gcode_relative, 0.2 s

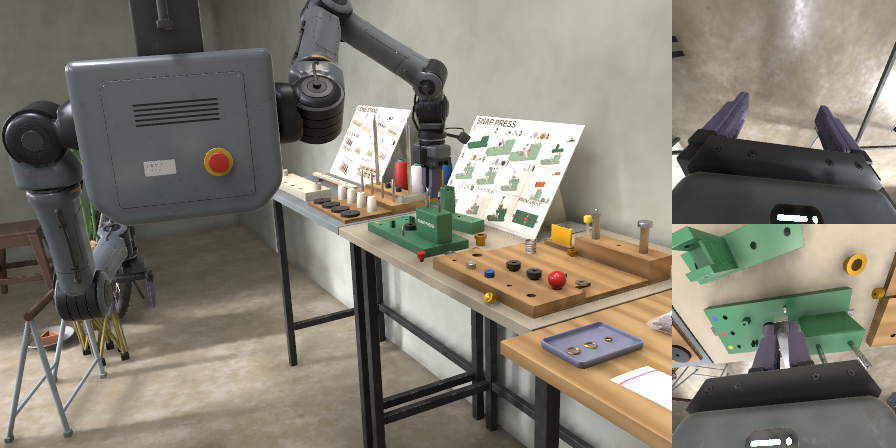R 322 -565 919, 0 4 -100, -96 -27 -2, 17. L 469 221 673, 0 0 -100, 0 100 0, 94. Base. Camera -1126 -71 1268, 95 -16 -26, -19 -98 -7

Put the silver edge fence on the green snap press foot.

T1 G91 G1 X0.2 Y-0.2 Z-30.5 A-1.1 B0.2 C-1.7 S0.0
